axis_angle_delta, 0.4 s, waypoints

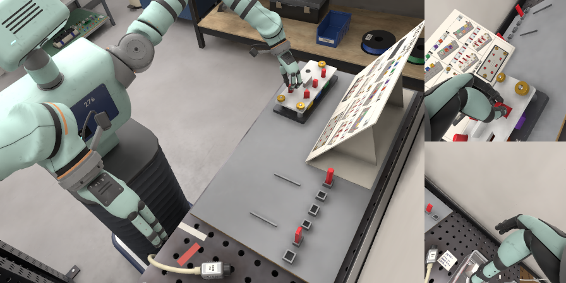R 525 -110 402, 0 0 -100, 100 0 0, 81, tips 13 -10 103, 18 89 104, 3 89 105. L 390 554 93, 6 -2 -100, -97 25 -6, 7, tips 13 -29 104, 18 -48 105, 3 -49 105. Base. Camera 823 -149 866, -51 38 -78, 75 64 -18

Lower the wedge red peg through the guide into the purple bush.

right position: 0.0 0.0 0.0
left position: 0.0 0.1 -0.3; gripper: 0.0; thumb: 0.0 -0.3 0.0; index: -0.1 0.1 0.0; middle: 0.0 0.2 -0.1
base: 0.0 0.0 0.0
